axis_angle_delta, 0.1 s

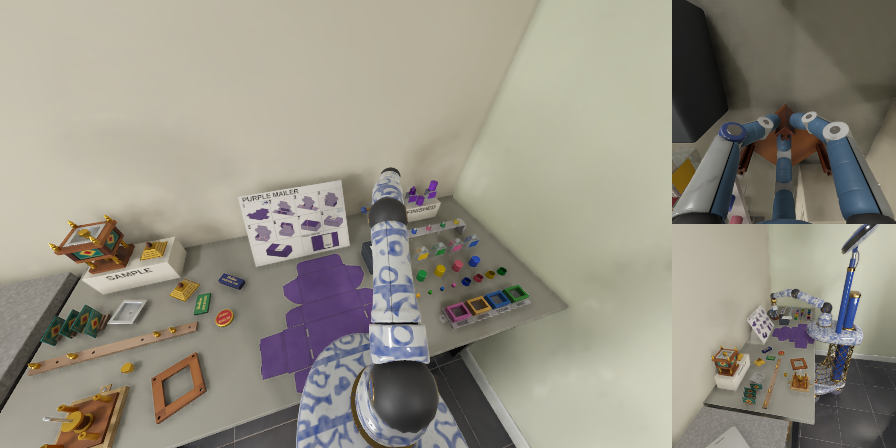R 641 -251 52, -1 1 -100, 87 -50 -1, 14, tips 0 -14 148, 14 8 148, -13 7 148. Base. Camera 18 129 759, 68 -19 -70, -27 -96 0

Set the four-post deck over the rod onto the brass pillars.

position: 0.0 0.0 0.1; gripper: 0.0; thumb: 0.0 1.4 -0.8; index: -1.7 -1.0 -1.1; middle: 1.8 -1.1 -1.2
